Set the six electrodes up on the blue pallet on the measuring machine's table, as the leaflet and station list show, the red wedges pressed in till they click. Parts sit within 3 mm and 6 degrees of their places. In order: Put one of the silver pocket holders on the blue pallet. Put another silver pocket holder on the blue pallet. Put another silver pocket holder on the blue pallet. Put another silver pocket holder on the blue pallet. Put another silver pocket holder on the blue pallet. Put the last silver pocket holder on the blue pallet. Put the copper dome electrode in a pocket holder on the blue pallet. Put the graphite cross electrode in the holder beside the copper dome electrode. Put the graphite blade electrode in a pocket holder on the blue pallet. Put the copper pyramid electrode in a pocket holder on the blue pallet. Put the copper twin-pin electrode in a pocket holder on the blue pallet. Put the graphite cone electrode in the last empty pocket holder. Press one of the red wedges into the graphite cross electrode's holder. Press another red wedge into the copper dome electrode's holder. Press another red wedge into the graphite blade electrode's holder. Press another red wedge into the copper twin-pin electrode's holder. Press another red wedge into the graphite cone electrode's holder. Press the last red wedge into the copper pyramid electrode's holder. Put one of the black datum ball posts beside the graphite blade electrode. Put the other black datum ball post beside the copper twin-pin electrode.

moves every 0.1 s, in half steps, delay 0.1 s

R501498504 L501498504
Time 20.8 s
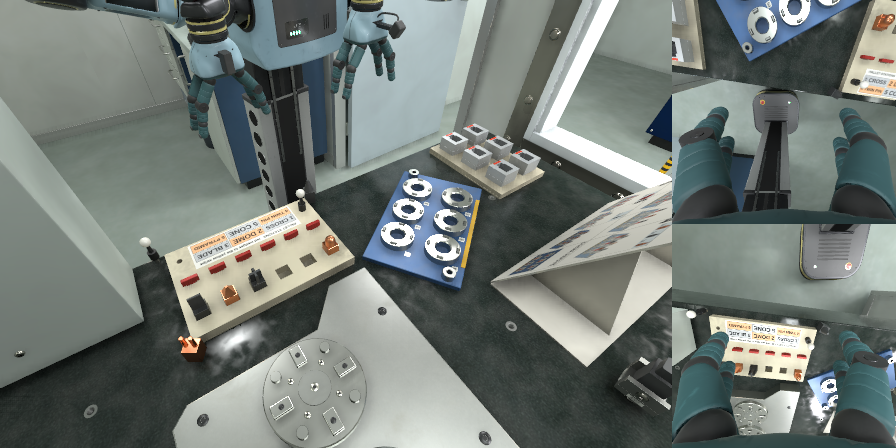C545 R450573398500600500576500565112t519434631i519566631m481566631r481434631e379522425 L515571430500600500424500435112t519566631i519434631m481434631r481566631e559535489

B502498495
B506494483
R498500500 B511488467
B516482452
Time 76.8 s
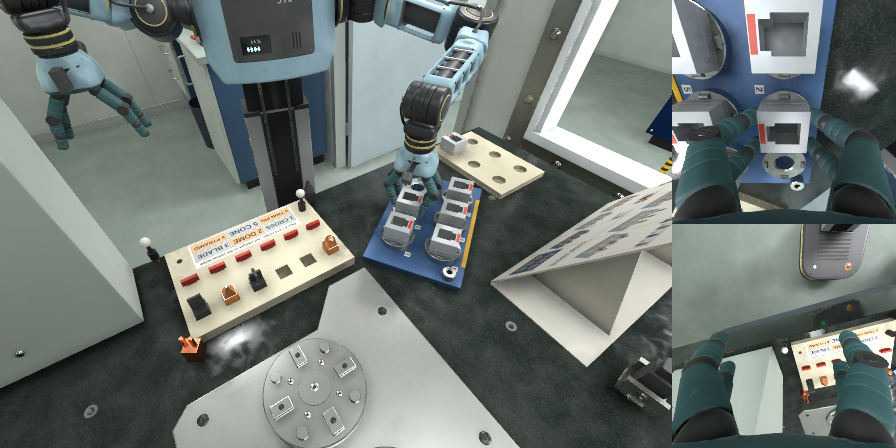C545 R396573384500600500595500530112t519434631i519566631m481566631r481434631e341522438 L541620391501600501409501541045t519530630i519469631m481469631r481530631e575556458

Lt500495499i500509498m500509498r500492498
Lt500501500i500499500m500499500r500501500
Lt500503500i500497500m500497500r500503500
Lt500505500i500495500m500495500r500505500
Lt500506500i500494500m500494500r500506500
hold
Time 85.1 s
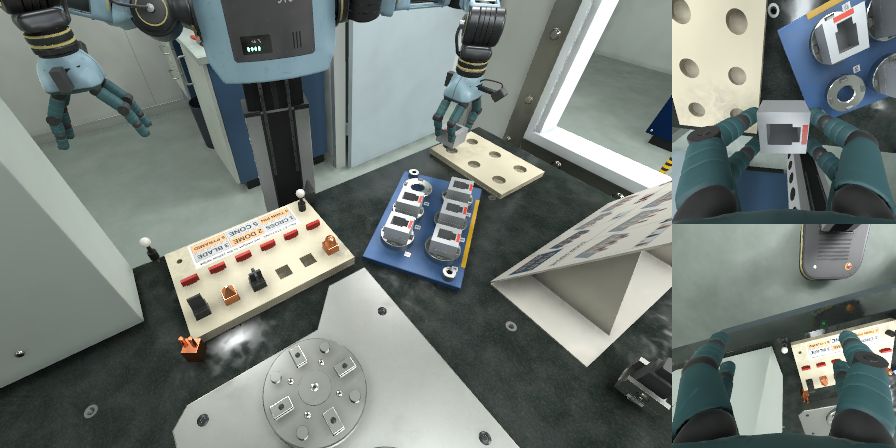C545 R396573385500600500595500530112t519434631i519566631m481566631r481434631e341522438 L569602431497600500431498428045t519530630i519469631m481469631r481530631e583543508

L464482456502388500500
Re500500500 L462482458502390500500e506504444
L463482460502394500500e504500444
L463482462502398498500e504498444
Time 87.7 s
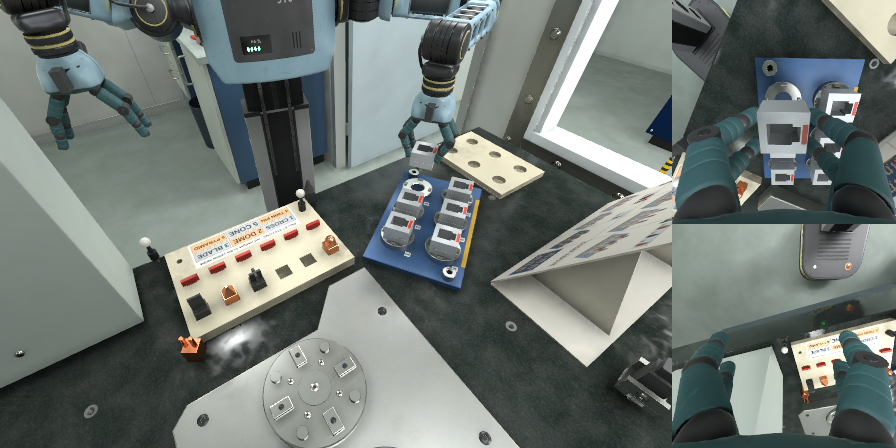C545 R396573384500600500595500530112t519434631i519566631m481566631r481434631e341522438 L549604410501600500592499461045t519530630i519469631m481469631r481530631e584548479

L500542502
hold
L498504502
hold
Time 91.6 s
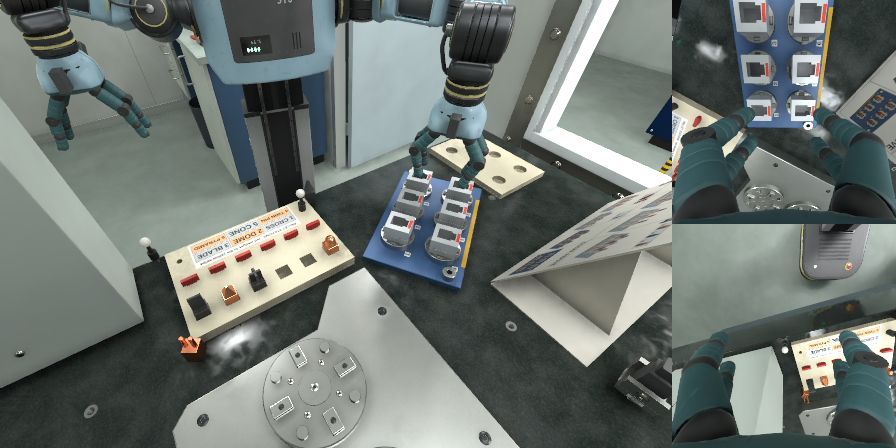C545 R396573384500600500595500530112t519434631i519566631m481566631r481434631e341522438 L548587369499600501592501460060t519538631i519462631m481462631r481538631e565542443

L502498477
hold
hold
L500500502
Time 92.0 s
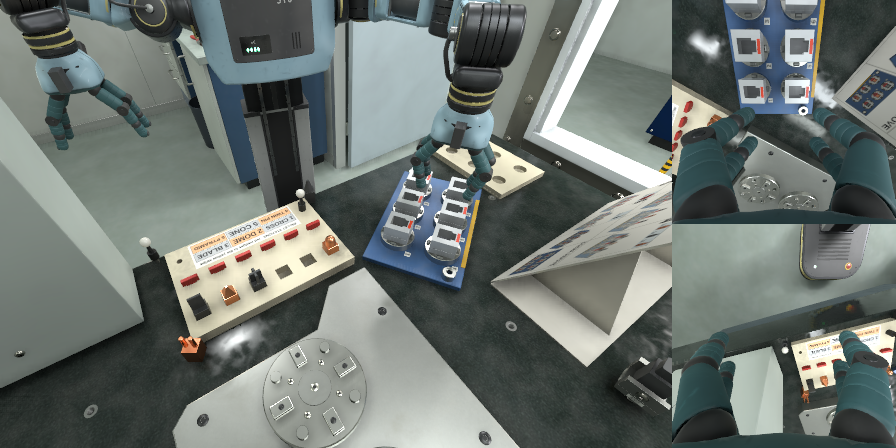C545 R396573384500600500595500530112t519434631i519566631m481566631r481434631e341522438 L547586362500600500592500460060t519538631i519462631m481462631r481538631e559541437

B500501501
B503508509
B507521525
B511536542
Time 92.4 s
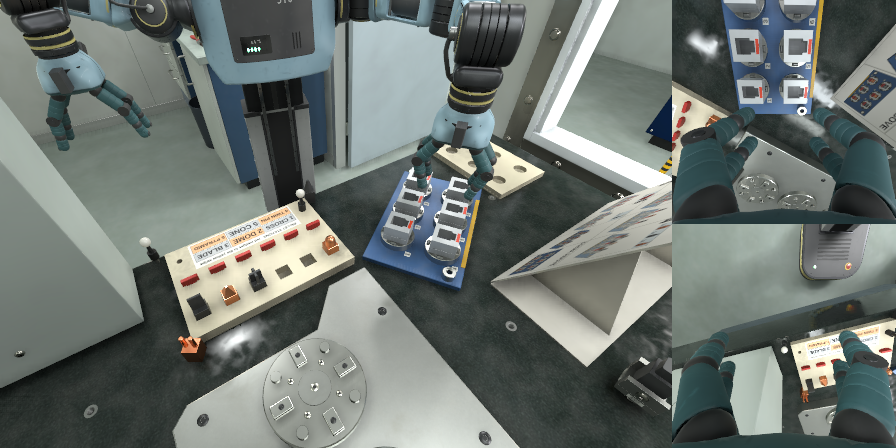C545 R397573384501600500595499531112t519434631i519566631m481566631r481434631e343522437 L548585363501600500592499461060t519538631i519462631m481462631r481538631e561541438

B513547555
B515554562
B515555564
B514551559
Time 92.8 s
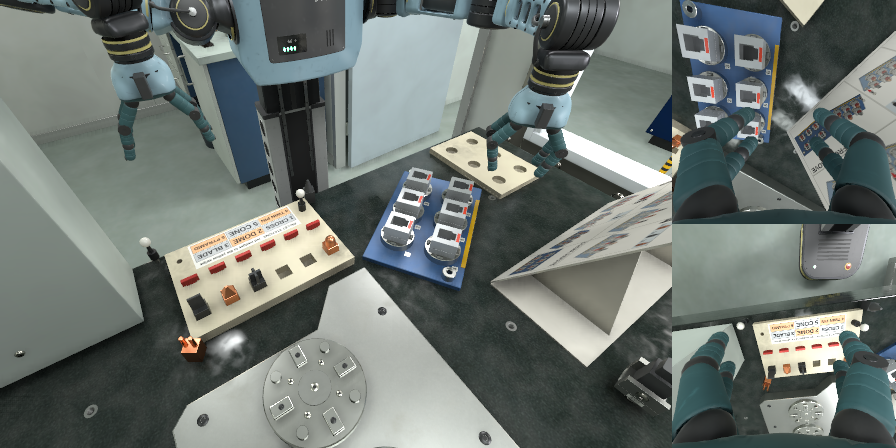C545 R434573377500600500589500545112t519434631i519566631m481566631r481434631e371522421 L587586379500600500597500475060t519538631i519462631m481462631r481538631e586541456

B511541548
B508528533
B504513516
hold
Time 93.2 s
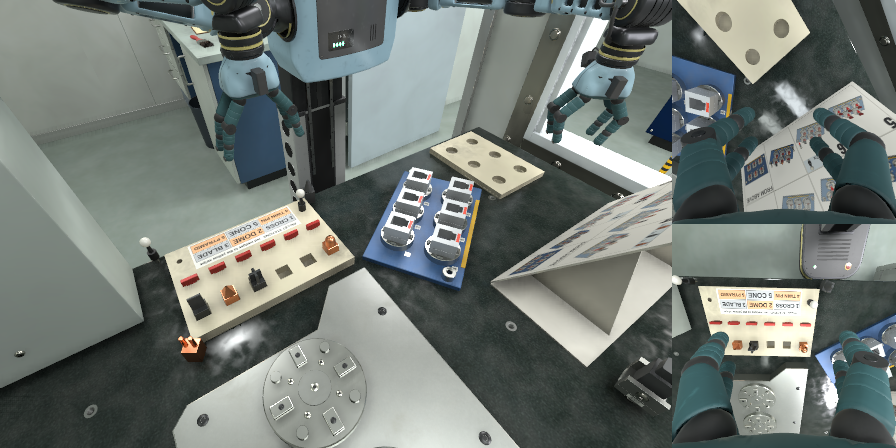C545 R470572378499600500582501557112t519434631i519566631m481566631r481434631e400522412 L621586402500600499599500489060t519538631i519462631m481462631r481538631e609541477

hold
hold
hold
hold
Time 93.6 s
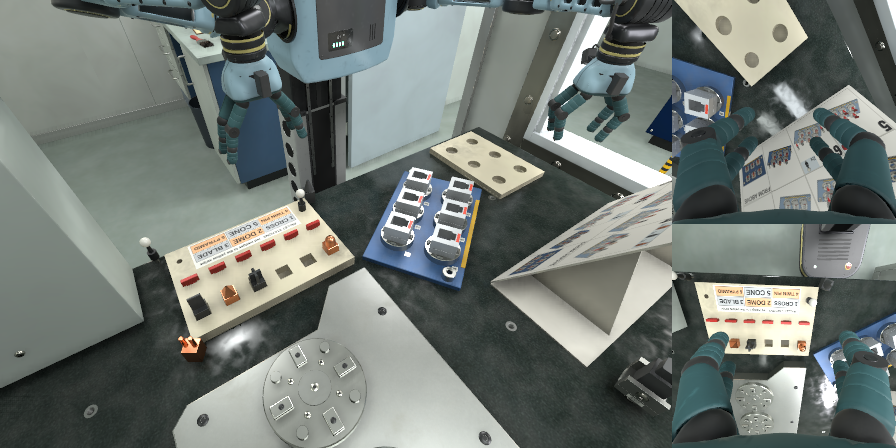C545 R469573376500600500582499558112t519434631i519566631m481566631r481434631e401522411 L620585401501600500599499490060t519538631i519462631m481462631r481538631e609541477

hold
hold
hold
hold
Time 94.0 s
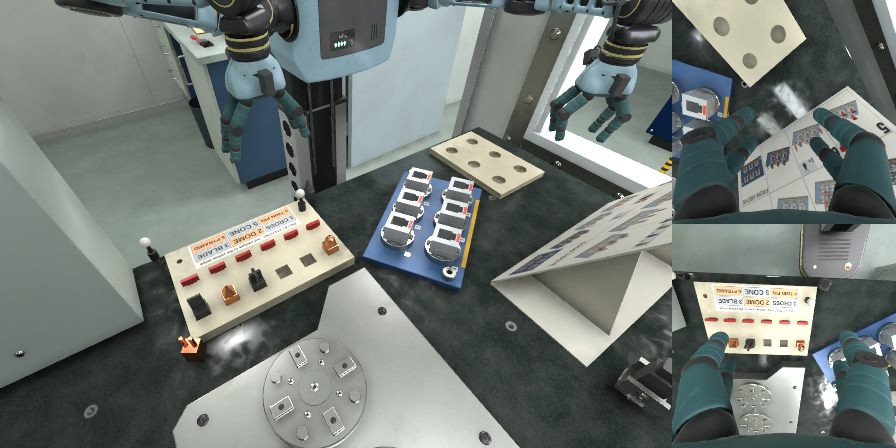C545 R470573377500600500582500558112t519434631i519566631m481566631r481434631e401522411 L621586402500600500599500490060t519538631i519462631m481462631r481538631e609541477

hold
hold
hold
R498500502500502498500
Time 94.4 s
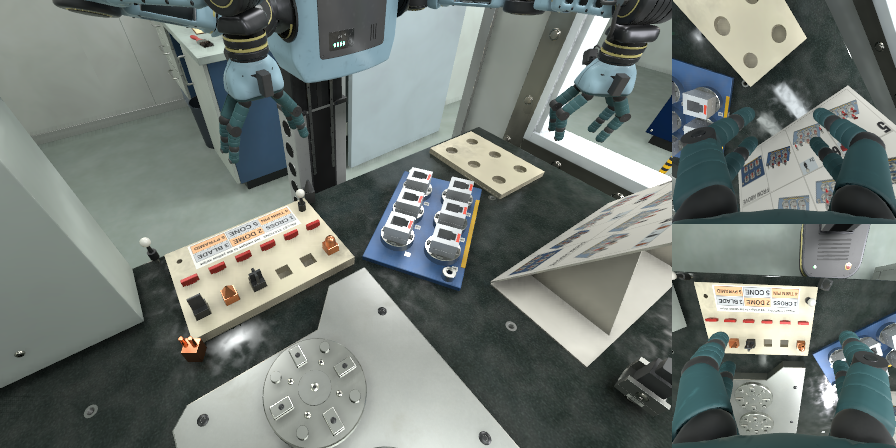C545 R470573377500600500582500558112t519434631i519566631m481566631r481434631e401522411 L621586402500600500599500490060t519538631i519462631m481462631r481538631e609541477

R497506496501504496500e499516494
R498516488503508491500e495528493
R502528477506514487500e493548485
R507542470507516483500e495564481
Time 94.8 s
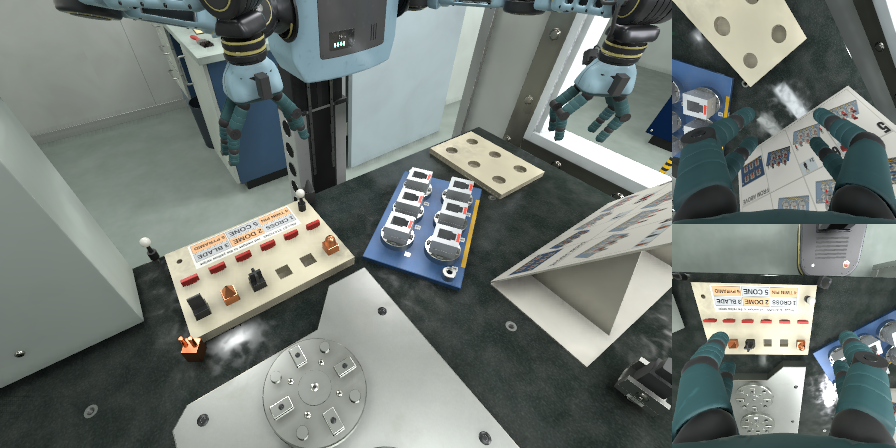C545 R470574376502600501583497556112t519434631i519566631m481566631r481434631e401524411 L621586402500600500599500490060t519538631i519462631m481462631r481538631e609541477

R519554468511516482500e499578472
R533566468511514484500e513584459
R550574471512512486500
R567578474510506490500
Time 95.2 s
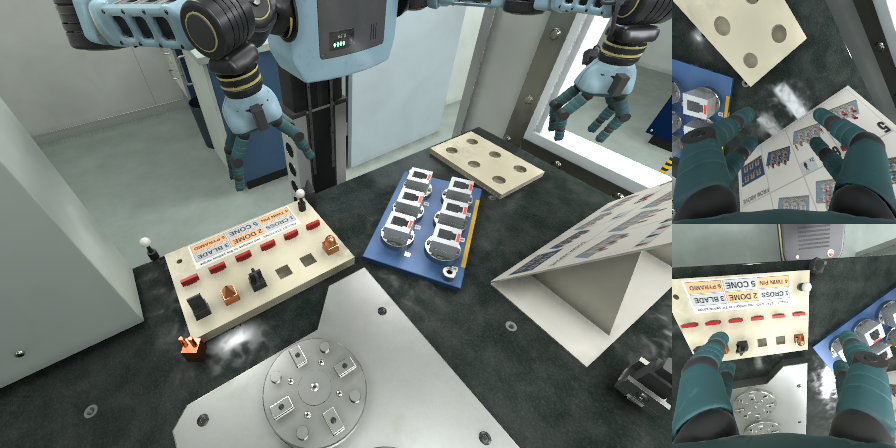C545 R473583370514599507587485547112t519434631i519566631m481566631r481434631e401536407 L621586402500600500599500490060t519538631i519462631m481462631r481538631e609541477

R577578478508500497500e558584437
R584574483501494504500e572558435
R585566485493490509500e576514436
R578554484488488514500e575496442
